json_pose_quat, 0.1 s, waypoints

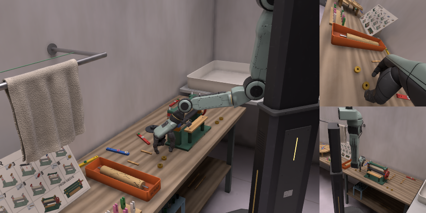R 231 447 58, 0 -1 -100, 11 99 -1, 30, tips 19 22 149, 20 90 150, 8 53 89, -14 48 80. Base. Camera -1041 852 866, 88 -27 -39, -31 -95 -3
{"arm": {"position": [0.231, 0.447, 0.058], "rotation": [0.003, 0.053, 0.999, -0.006], "gripper": 0.030, "thumb": [0.019, 0.022, 0.149], "index": [0.020, 0.090, 0.150], "middle": [0.008, 0.053, 0.089], "ring": [-0.014, 0.048, 0.080]}, "base": [0.000, 0.000, 0.000]}

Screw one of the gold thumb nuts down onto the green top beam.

{"arm": {"position": [0.231, 0.448, 0.044], "rotation": [0.001, 0.045, 0.999, -0.002], "middle": [0.008, 0.053, 0.090]}}
